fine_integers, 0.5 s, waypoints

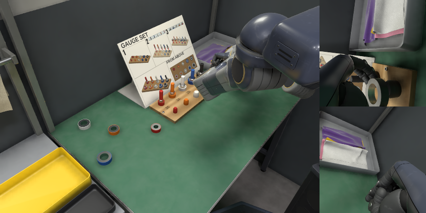R 450 -299 1091, 9 0 -100, 100 -4 9, 0, tips 21 44 80, 17 48 124, 6 43 74, -10 40 66, -22 39 60. L 579 -22 908, 12 48 -87, -97 24 -1, 48, tips 16 -15 124, 24 -77 125, 5 -78 125, -10 -43 56, -22 -42 51. Base. Camera -311 602 1602, 71 -27 -65, -36 -93 0
45006,-29943,109130,22219,21313,1035,0,2085,4443,8002,1723,4751,12444,585,4348,7407,-1001,3982,6620,-2203,3879,5975,57851,-2195,90837,-16715,21217,4318,4839,1570,-1456,12439,2418,-7748,12540,549,-7842,12539,-1002,-4255,5604,-2202,-4202,5070,0,0,0

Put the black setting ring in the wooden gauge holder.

44997,-29955,109129,22212,21309,1024,0,2094,4442,8067,1714,4750,12448,583,4348,7398,-1007,4001,6641,-2269,3856,6037,58135,-2738,90430,-16670,20911,4412,3373,1652,-4113,11853,2210,-6410,12310,626,-6467,12124,-1013,-4270,5597,-2165,-4211,5071,2,-22,-1
